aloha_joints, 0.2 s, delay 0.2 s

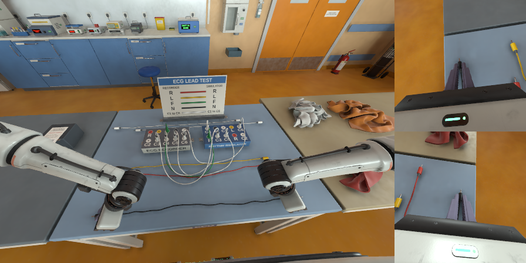R joints 85 51 -125 129 58 -103 -3, 290 -379 17, -1 -65 -76, -100 1 0, 11. L joints 94 30 -134 126 74 -94 12, 284 312 17, -2 64 -77, 100 3 0, 11. Torso joints 365. Base. Head -4 46. Camera 150 -6 535, 70 -5 -72, -7 -100 0
[1.633, 0.532, -2.333, 2.208, 1.289, -1.649, 0.203, 0.09, 1.481, 0.894, -2.181, 2.246, 1.015, -1.801, -0.061, 0.09, 0.365, 0.000, 0.000, 0.000, -0.074, 0.799]

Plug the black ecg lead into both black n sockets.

[1.673, 0.571, -2.322, 2.235, 1.277, -1.635, 0.186, 0.00, 1.520, 0.943, -2.163, 2.266, 1.008, -1.776, -0.098, 0.00, 0.365, 0.000, 0.000, 0.000, -0.073, 0.798]
